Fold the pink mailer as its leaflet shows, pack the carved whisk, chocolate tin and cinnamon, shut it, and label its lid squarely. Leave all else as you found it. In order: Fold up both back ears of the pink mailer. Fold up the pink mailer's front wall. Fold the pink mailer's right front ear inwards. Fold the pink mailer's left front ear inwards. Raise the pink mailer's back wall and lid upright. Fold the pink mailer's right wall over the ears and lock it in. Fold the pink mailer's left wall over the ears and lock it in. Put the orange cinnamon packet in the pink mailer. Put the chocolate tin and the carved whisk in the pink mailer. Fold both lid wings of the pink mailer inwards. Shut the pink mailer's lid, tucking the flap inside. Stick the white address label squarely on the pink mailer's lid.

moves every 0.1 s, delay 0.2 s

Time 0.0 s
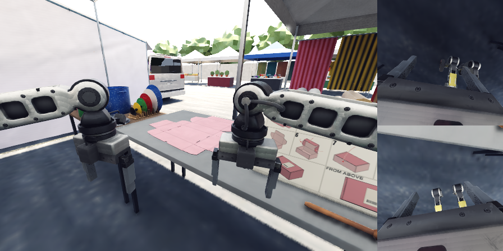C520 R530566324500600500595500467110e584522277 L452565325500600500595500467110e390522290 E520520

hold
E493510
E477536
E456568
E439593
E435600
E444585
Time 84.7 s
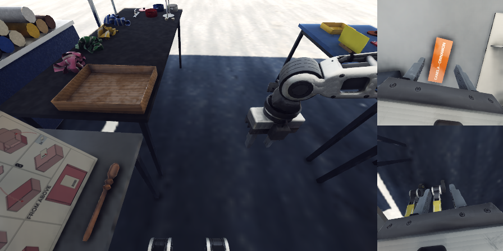C550 R550594312500600500600500505045e612516283 L330618287505598520598500480072e371536226 E500550

L500513500
hold
L500500501
L500500501500499500497
L500500500
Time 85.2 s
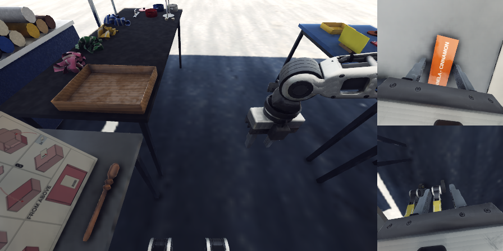C550 R550594312500600500600500505045e612516283 L329628287505598520598500479067e370532236 E500550

L500500500500500500497
hold
L500500500500500500497
hold
L500500500500500500497
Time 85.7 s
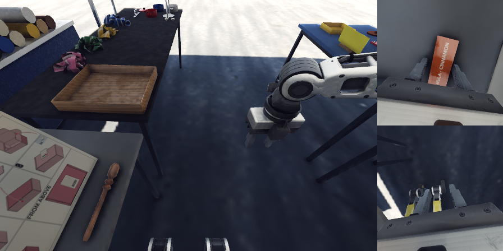C550 R550594312500600500600500505045e612516283 L329628287505598520598500480061e370532236 E500550

hold
L500500500500500500497
hold
L500500500500500500497
hold
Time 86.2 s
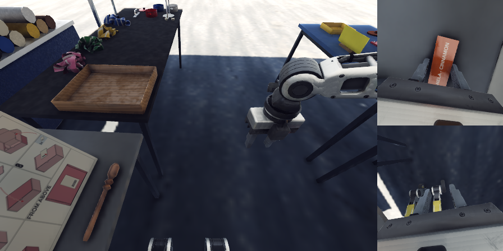C550 R550594312500600500600500505045e612516283 L329628287505598520598500480052e370532236 E500550

L500500500500500500497
hold
L500500500500500500497
hold
L500500500500500500497
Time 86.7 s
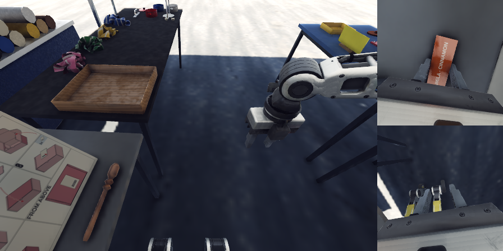C550 R550594312500600500600500505045e612516283 L329628287505598520598500480044e370532236 E500550

hold
hold
L500500500500500500497
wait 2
L501488500
L501475500e499501474
L501461500e500500470
L501453501500501500500
L507446507500505500500
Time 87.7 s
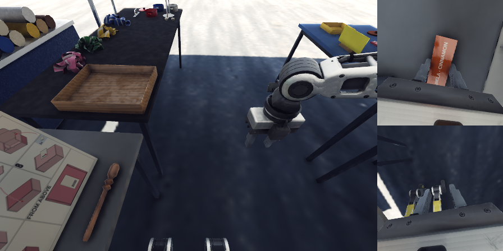C550 R550594312500600500600500505045e612516283 L330623287505598521598500480043e370533231 E500550

L516444513500511500500
L521444518500514500500
L523444520500515500500
L524444520500515500500
L524445520500516499500
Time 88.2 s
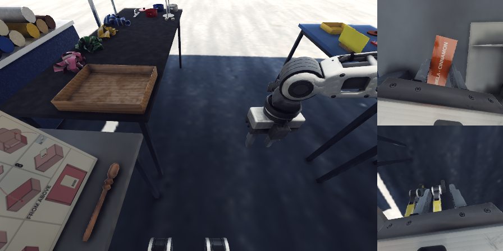C550 R550594312500600500600500505045e612516283 L335595291507598520595500467043e371531221 E500550

L524445520500516499500
L524445519500515500500
L525446519500515500500
L526447519500515500500
L533454521500516499500
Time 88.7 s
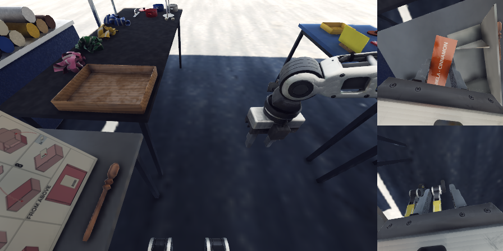C550 R550594312500600500600500505045e612516283 L347565302512598517582500442043e370529229 E500550

L543465522500517499500
L551479521500516500500e504490521
L556491520500515500500e504489516
L559498520500515500500e503492517
L560500520500515500500e505493522
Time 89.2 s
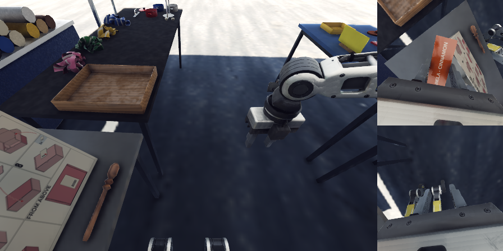C550 R550594312500600500600500505045e612516283 L367544313516598513561500421043e371524243 E500550

L561502520500515499500e507491526
L560500520500515499500
L559500520500515499500
L559500520500515500500
L552500517500513500500
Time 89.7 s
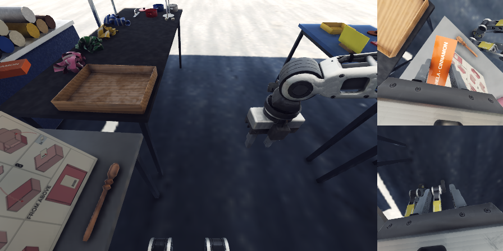C550 R550594312500600500600500505045e612516283 L399543324519598508537500407043e374519255 E500550

L542500514500510499500
L526500508500506499500
L510500503
hold
hold
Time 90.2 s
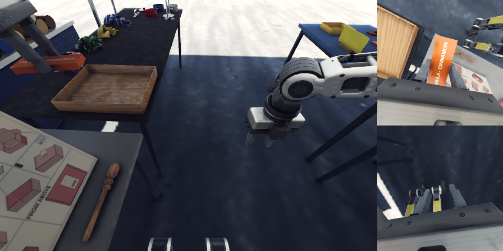C550 R550594312500600500600500505045e612516283 L423543332520598503517500401043e381515270 E500550

hold
hold
L500500500 B496500503
B486500511
B473499522
L499499497501500500500 B460499532
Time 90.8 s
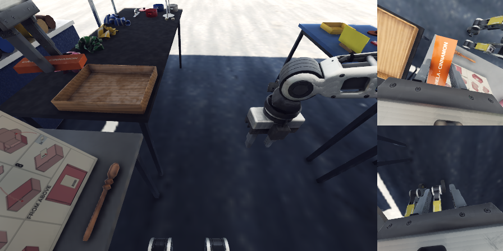C550 R550594312500600500600500505045e612516282 L424543332521598503517500401043e381515270 E500550

R499499499 B450498540
L499499498 B443498546
L499499499 B438497550
B436497552
B436497552
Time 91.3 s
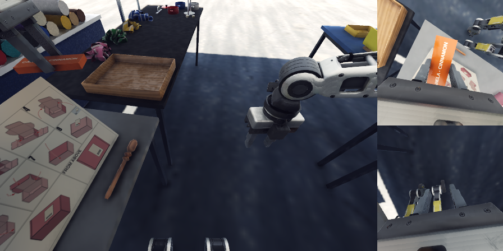C550 R549594312500600500600500505045e612516283 L424543332521598504517500401043e381516270 E500550

B439497550
B445498545
B454498538
B465499529
L501501502 B477499519
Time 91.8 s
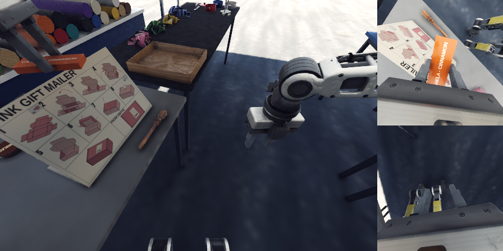C550 R549594312500600500600500505045e612516283 L423543332521598504517501401043e381516271 E500550

R501501501 B489500509
L502501502 B497500506
B497500513
R500500500 B494500526
L498499498 B489500538
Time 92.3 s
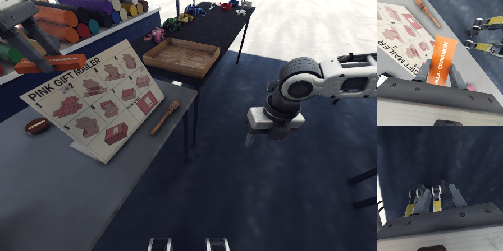C550 R550594312500600500600500505045e612516283 L424543332521598504517501401043e381516270 E500550

R499499499 B486500548
B483499557
R499500500 L499499499 B482499565
B480499571
B479498576
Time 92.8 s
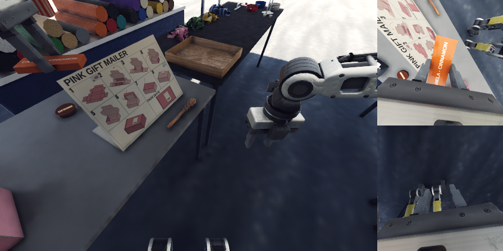C550 R549594312500600500600500505045e612516283 L424543332521598504517500401043e381516270 E500550

B478498579
R500500500 B478498579
B479499578
B480499575
B481499571
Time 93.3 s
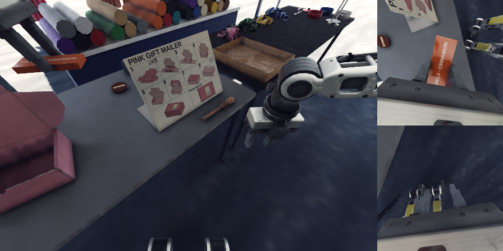C550 R549594312500600500600500505045e611516283 L423543332521598504517500401043e381516270 E500550

R501500500 B482499564
B484499556
B487499547
L501500501 B490499537
R501500500 B493500526
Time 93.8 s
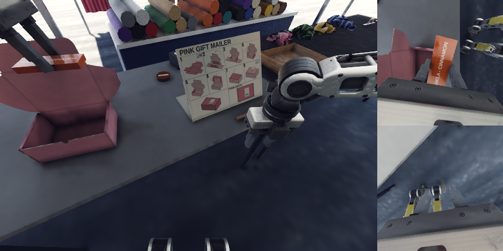C550 R549594312500600500600500505045e612516283 L423543332521598504517500401043e381516270 E500550

B497500514
R501500500 L501501501
hold
hold
hold
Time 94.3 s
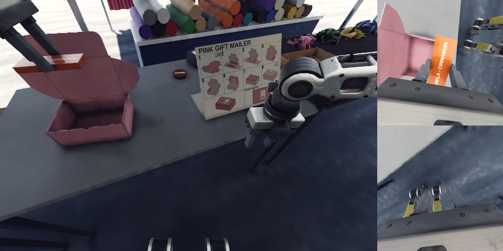C550 R550594312500600500600500505045e612516283 L424543332521598504517500401043e381516270 E500550

hold
hold
L497515506
L494532513
L491547520
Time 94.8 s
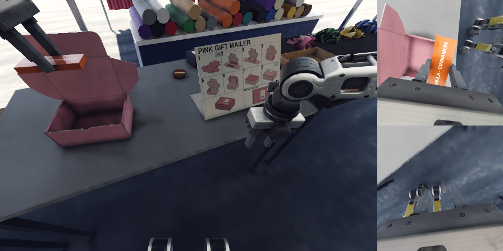C550 R550594312500600500600500505045e612516283 L424543332521598504517500401043e381516270 E500550

L490554524
L489559525
L489560525e507515512
L489559526500499500500
L489558525
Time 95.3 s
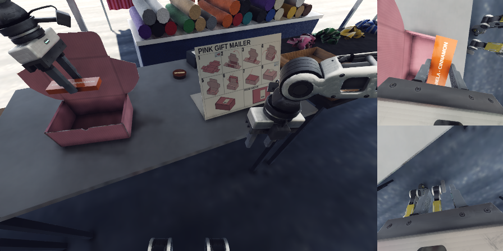C550 R550594312500600500600500505045e612516283 L419568342521598503517500401043e382524274 E500550

L490559521
L493559516
L496557509
L499555504e511520508
L500550501
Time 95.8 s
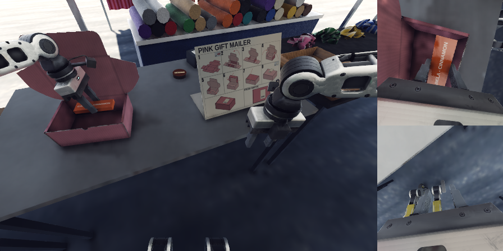C550 R550593312500600500600500505045e612516283 L414599354521598503517499402043e388534282 E500550

L500542500
L500532500
L500521500
L501511500
L500503500500500500513
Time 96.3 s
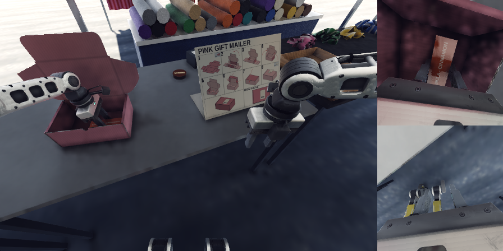C550 R550594312500600500600500505045e612516283 L413624355521598503517500402043e394545286 E500550

hold
hold
hold
hold
hold
R500500500500500500505 L500487500
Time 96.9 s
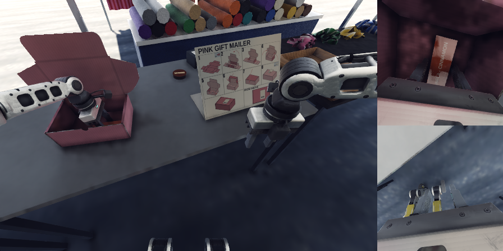C550 R550594312500600500600500505045e612516283 L413627355521598503517500402056e395547286 E500550

L500473500
L500456500
L500445500500500500504e488474495
L500437500e489470495
L500436500500500500517
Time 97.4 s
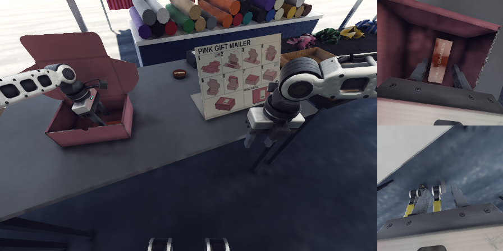C550 R550594312500600500600500505050e612516283 L413613355521598504517500402056e392542284 E500550

L500436500
L500436500499500500514
L500436500
L501435500500500500514e504474504
L501436500e506472504
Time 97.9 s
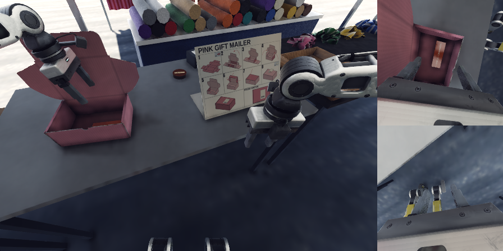C550 R550593312500600500600500505050e612516283 L413578355520598504518500402087e388528282 E500550

L500438500500500500508e509474506
L500447500e511477508
L501459501
L500477500
hold
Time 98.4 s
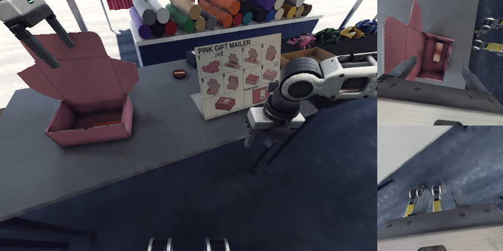C550 R550594312500600500600500505050e612516283 L413549355520598504518500402109e391515284 E500550

hold
hold
hold
hold
B496500495
B483500482
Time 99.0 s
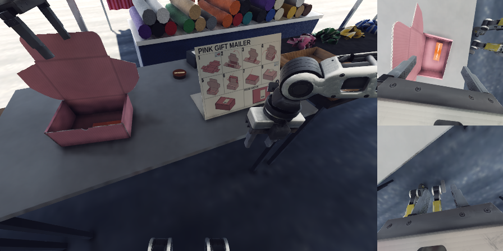C550 R550594312500600500600500505050e612516283 L413543355520598504518500402109e393512285 E500550

L501499500 B467501465
R501499497 L502497498500501500500 B456502453
L502498498 B454502450
R500500500 B462501459
B477501476
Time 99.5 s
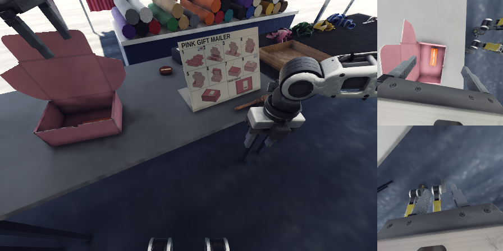C550 R550594312500600500600500505050e610516288 L414543355521598503517500401109e392512286 E500550

L498501501 B496501489
B513500489
B526499478
B537499465
L502500502 B546498454
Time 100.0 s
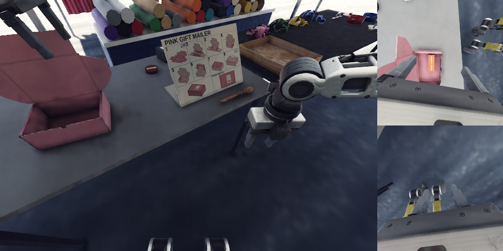C550 R550593312500600500600500505050e612516282 L414543355521598503517500401109e393512283 E500550

L501501502 B554497445
B560497439
B564496435
R501500500 B566496433
B565496434
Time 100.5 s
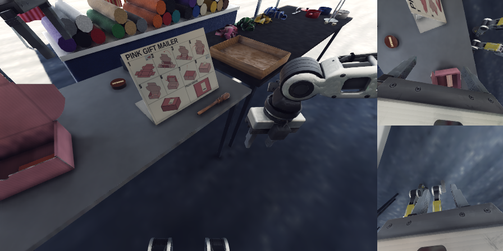C550 R550594312500600500600500505050e611516282 L414543355521598503517500401109e392512279 E500550

B561497438
B554497445
B546497453
B537498463
R499500499 B525499474
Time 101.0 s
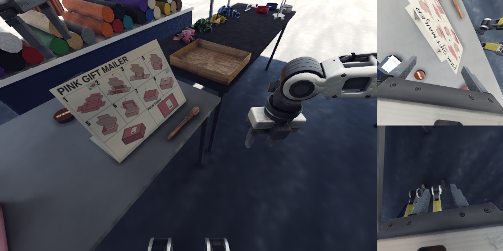C550 R550594312500600500600500505050e611516281 L414543355521598503517499401109e393512281 E500550

B513500487
R499499499 L498499497
hold
hold
hold
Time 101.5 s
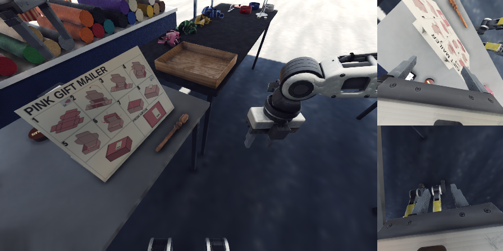C550 R550594312500600500600500505050e612516283 L413543355520598503517499401109e393512286 E500550

hold
hold
R497500501500501500500 L498502500
R485503508500504501500 L489510499500503503500
R469507517501508502500 L477521497501506506500
R454510525501511503500 L466533496501508509500
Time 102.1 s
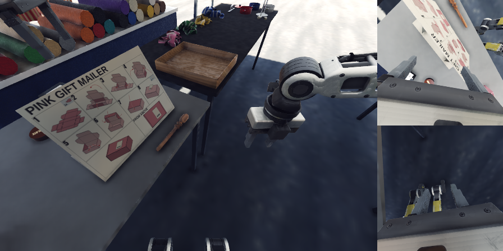C550 R549594312500600500600500505050e612516283 L413543355520598503517500401109e393512285 E500550

R445511531501513504500e455505537 L458540496502509511500
R441512533501515505500e452508534 L455543496502511511500
R441512533502515505500e449513530 L454543495502511511500
R441513533502515505500e448515525 L454542495502511512500
R441513533502515505500e447516520 L454542495501511513500
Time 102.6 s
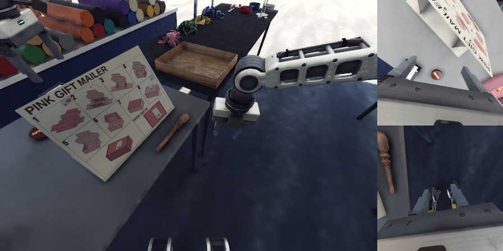C550 R525599325494600502599506484050e592519300 L395560353505600504501503400109e387519280 E500550

R440512534502515505500e445516515 L455543495501511512500
R442511533501515504500 L455542496502510512500
R450510528501513504500 L454542496502510512500
R461508522502510503500 L455542496502511512500
R479504513502506502500 L456542496502511512500
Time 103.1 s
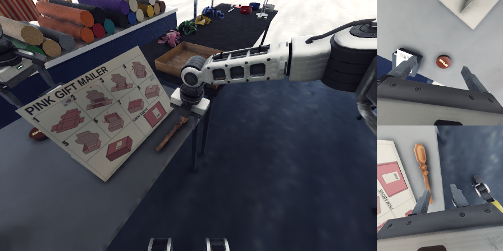C550 R497605341488599506591513461050e562528309 L373581350486599506482504402109e382526274 E500550

R493501505 L457539496502511511500
L463533496502509510500e499511498
L472525497502507508500e500506500
R501500501 L485514499e501503501
L495504500e501501501
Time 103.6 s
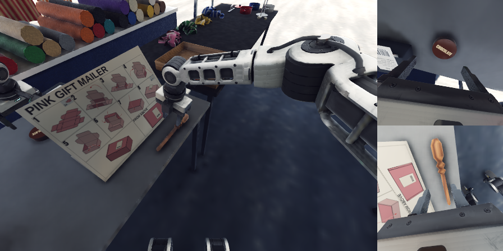C550 R483607348485599509585517450050e551532309 L348605348466593515461500408109e381534271 E500550

L500500501500500501500e500503500
Le500501500
hold
hold
R500515500 L501515501
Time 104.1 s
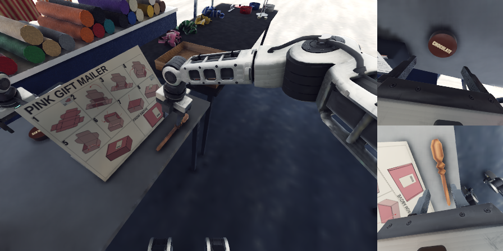C550 R483607348485599509585517450050e551532309 L344608347463591516458499409109e381535272 E500550

R500530500500500500497 L501529502
R500535500e493517497 L501534502
R500530500500500500497 L501530501500500500497
R500525500 L501526500
R500522500500500500497 L501522500
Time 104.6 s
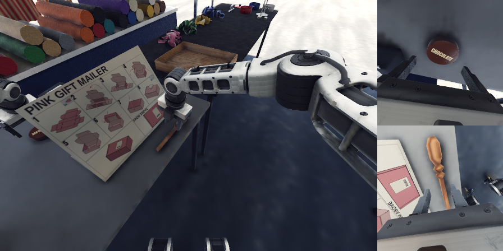C550 R483617348485599509585517450047e549538308 L345618348463591516458499409109e384540275 E500550

R500513500 L500513500
R500504500500500500497
R500500500 L500500500
R500500500500500500497 L501500500500500500497
hold
